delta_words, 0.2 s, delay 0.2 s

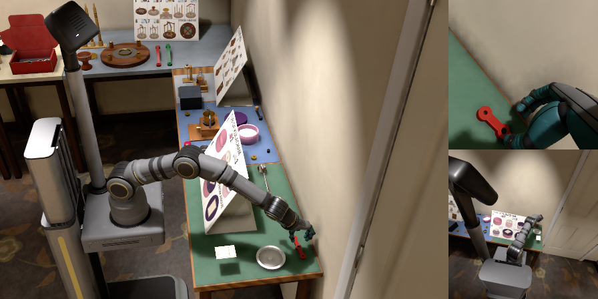R 265 1225 1057, 0 100 0, 97 0 24, 36, tips 13 15 105, 20 64 105, 6 64 105. Base. Camera 1275, 0 62 79, 100 0 0

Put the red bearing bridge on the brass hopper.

R down 3 away 1 tipaway 0 open 1t500500500i500500500m500500500 B500500500
